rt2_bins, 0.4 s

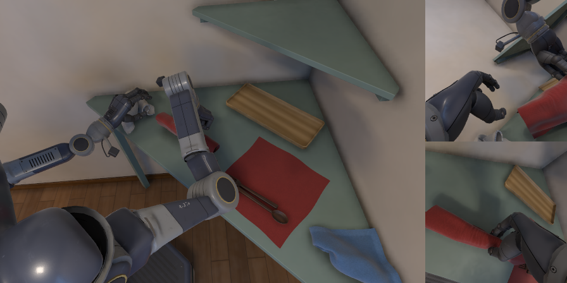R 512 35 75, -36 0 -93, 93 -5 -36, 17, tips 13 22 125, 25 53 126, 7 55 126, -10 43 56, -22 42 51. L 461 207 137, 87 -1 -50, -50 0 -87, 50, tips 15 -14 124, 23 -79 126, 6 -80 125, -10 -41 66, -21 -39 60. Base. Camera 158 -403 776, 42 42 -81, 66 -75 -5

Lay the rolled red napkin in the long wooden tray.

0 143 128 143 131 157 131 249 128 128 128 128 128 128 128 128 128 128 128 128 128 128 128 128 128 128 128 128 128 123 128 128 128 128 128 128 128 128 128 128 128 128 128 128 128 128 128 128
